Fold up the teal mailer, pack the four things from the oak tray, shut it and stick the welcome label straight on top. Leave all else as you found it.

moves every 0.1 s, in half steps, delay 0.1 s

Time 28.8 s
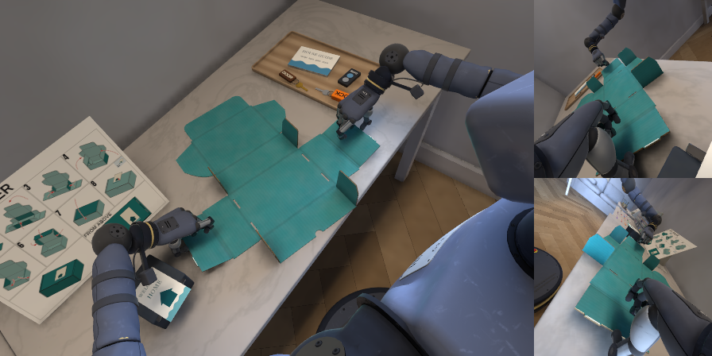C557 R534694403486599491419483444036t517510609i516578608m506543575r490540566l478539560e621646378 L431693331513599510420517442036t517491609i516423607m506456574r490460566l479461559e431641243

R442488459485496517500t497513494 L560486541512504479500t498487494
R442504459481496518500t497513495 L558504541512504477500t498487495
R448524466481498518500t498508496 L549524537510504478500t499493496
R468528484486498513500t501498500 L524528526507502482500t501502500
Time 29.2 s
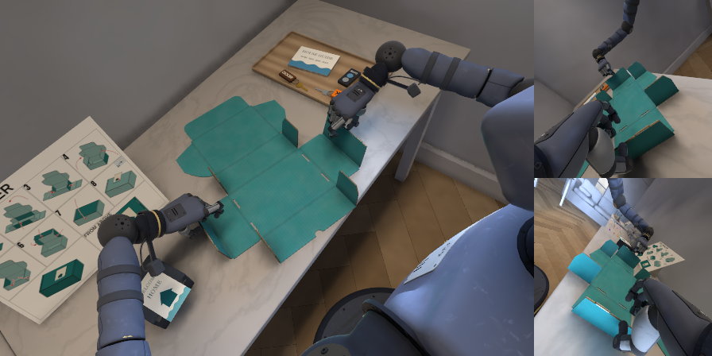C557 R525685396475596484422471445018t514527602i516578608m506543575r490540566l478539560e619647379 L441685337523596518422529445018t514473602i516423607m506456574r490460566l479461559e431642244

R492524500489498508500t501493503 L502524508505500487500t501507502
R543524532490500512500t501494502 L455524471508500488500t501506502
R583548556490500512500t502496502i501496500 L420546439510500488500t501504502i500504500
R567546547493500508500t502497502i501495500 L435540454506500491500t501504502
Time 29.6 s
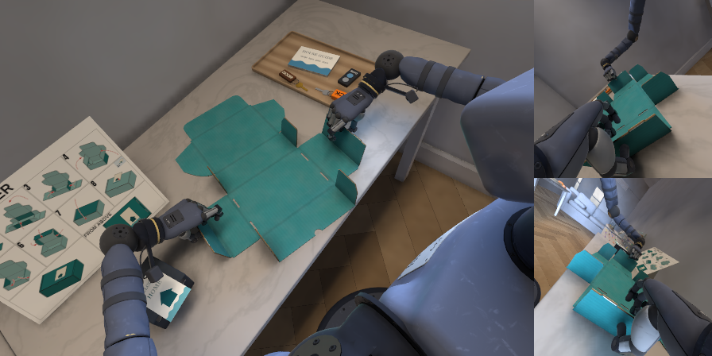C557 R528692399468592478425461447025t515521605i516578608m506543575r490540565l478539560e618651377 L437692335532592522425539447025t515479605i516423607m506456574r490460566l479461559e433646245

Rt501498501i501495500 L473518487i501505500
R503502504i500495500 Li501505501
R502498500500500500500i500495500 Li500505500
Ri501495500 Li500505500
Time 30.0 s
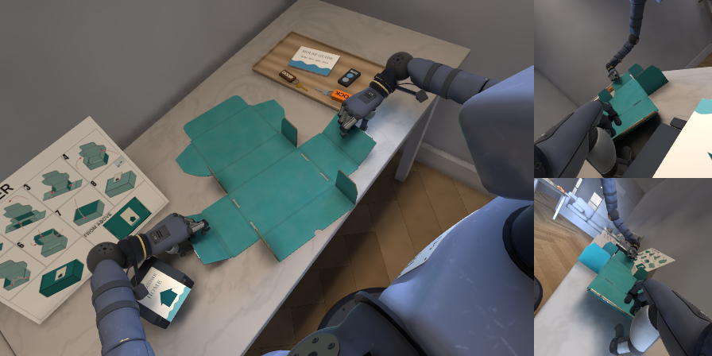C557 R533696403466591475426458448024t516518606i517571608m506543575r490540566l478539560e619652375 L431696331535591524426542448024t516482606i517429608m506456574r490460566l479461559e434647245

Ri501495500 Li500505500
Ri501495500 Li500505500
Ri500495500 Li500505500
Ri500495500 Li500505500
